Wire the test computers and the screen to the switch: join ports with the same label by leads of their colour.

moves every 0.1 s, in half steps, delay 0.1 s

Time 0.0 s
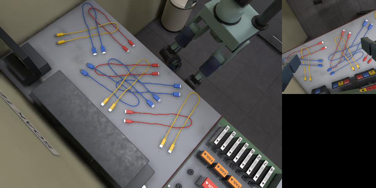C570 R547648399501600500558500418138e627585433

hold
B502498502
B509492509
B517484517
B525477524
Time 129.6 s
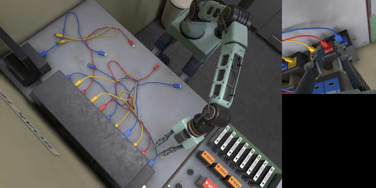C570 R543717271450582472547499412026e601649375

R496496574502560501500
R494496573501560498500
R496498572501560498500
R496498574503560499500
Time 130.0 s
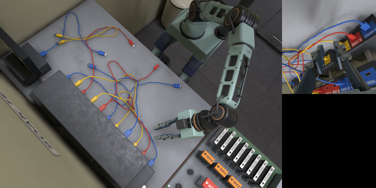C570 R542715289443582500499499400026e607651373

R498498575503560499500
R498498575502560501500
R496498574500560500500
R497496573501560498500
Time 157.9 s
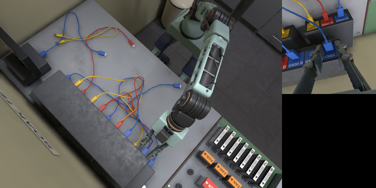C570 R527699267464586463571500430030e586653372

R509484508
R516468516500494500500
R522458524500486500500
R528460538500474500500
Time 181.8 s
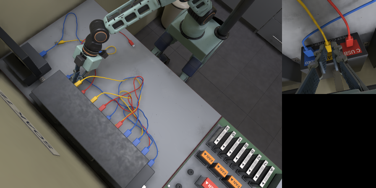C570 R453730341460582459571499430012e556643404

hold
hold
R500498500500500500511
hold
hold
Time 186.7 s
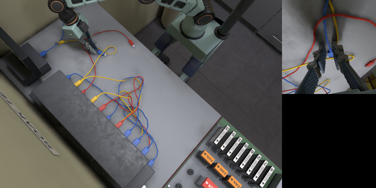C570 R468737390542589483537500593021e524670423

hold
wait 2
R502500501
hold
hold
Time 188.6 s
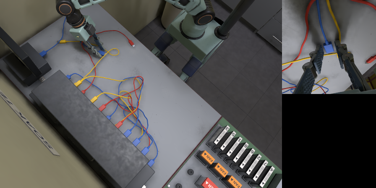C570 R476737388542589483537500593030e530661423

hold
R499502497
R499502497500500500500
hold
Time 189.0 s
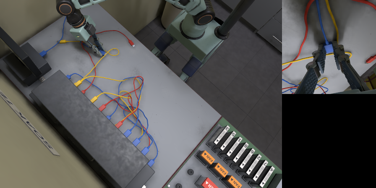C570 R476737388542589483537500593019e530661423

hold
R496492499500504500500
R491480503500506500500
R483462508500510500500
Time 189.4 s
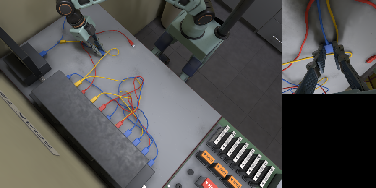C570 R476736387542589483538500593018e530661423

R476450508500516500500
R477448499500526500500
R480452487500534500500
R483460472500544500500
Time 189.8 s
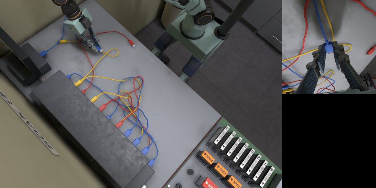C570 R471727388540589478549500587018e529661425

R486468460500552500500e525470495
R489470455498554499500
R489470455499554502500
R488472453499554502500
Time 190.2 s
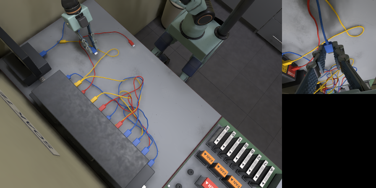C570 R468719380529589465577499564018e533656424

R489472452500556500500
R489472455500556500500
R491470456500554500500
R489472455499554502500
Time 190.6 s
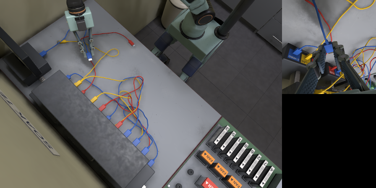C570 R466713370513589457596499527018e542647423

R487474455499556502500
R489472455500556500500
R490470457500554500500
R488472456500554500500
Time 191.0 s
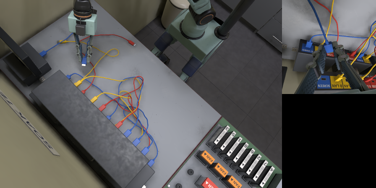C570 R463706359491589456598500481018e554640417

R489472455498556499500
R489474455500554500500
R488474456499550502500
R487482462499540502500
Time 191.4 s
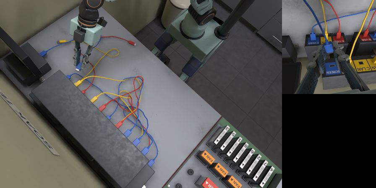C570 R461701351477589462585500448018e558639412

R486492471500528500500
R487500479500514500500
R492502487
R495502497
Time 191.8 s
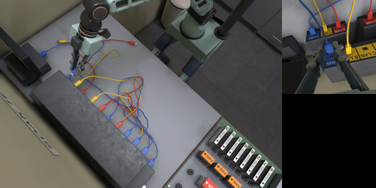C570 R458699344468589468571500430018e559641406

hold
hold
hold
R494500494
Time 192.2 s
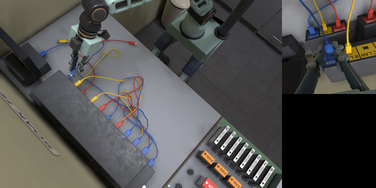C570 R457699343468589468571500430018e558641406

R488500489501500498500
R488500489
R489500491
R491498489
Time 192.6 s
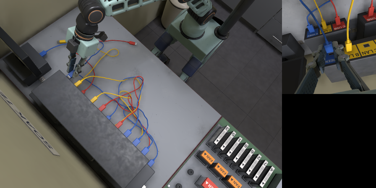C570 R455699342469589468571500430018e556644404

R491500489
R487500487497500501500
R483500482495500504500
R478500478494500506500
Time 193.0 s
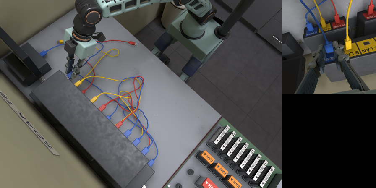C570 R454699340470590468571499430018e553646402

R476500474494502508500
R480500479
R482500481
R486500486494500506500
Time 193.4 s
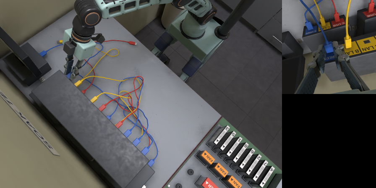C570 R453699339469590468571500430018e552648402

R491500492497500505500
R496500495498500503500
R498500499499500502500
hold
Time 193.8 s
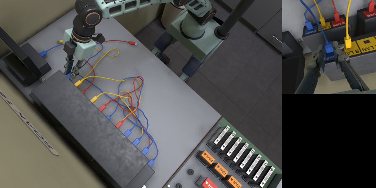C570 R453699339469589468571500430018e553647402

hold
R498500499500500500511
hold
hold
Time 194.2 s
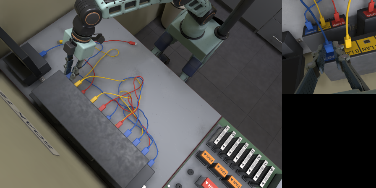C570 R453699339469589468571500430024e553647402

hold
R502494501
R505488503
R509474511
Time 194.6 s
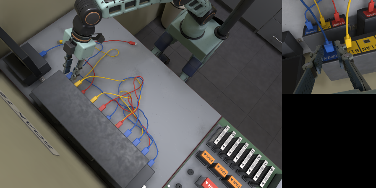C570 R453698339469589468571500430030e553646402

R514460519500502500500
R509458533499508502494
R501472549499512502500
R486494565499514502500
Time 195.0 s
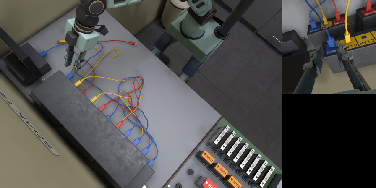C570 R456691345467589469568500427026e556643405

R468518577498516503500
R460534586497520505500
R458538588496520507500e510486521
R457538589497520505500
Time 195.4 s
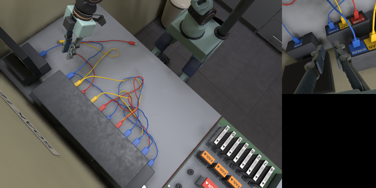C570 R449695362460587471558500419024e559638411

R457538589497520505500
R457540589497522505500
R457540589498520506500
R457538587498520506500
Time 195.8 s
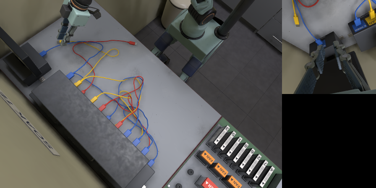C570 R440703381453585475545499411024e559637415

R461536580498520506500
R469530568498516506500
R479520546499510504500
R488510526501506503500
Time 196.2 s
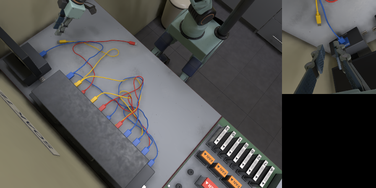C570 R432711398447582480534499406024e556638419

hold
hold
hold
hold
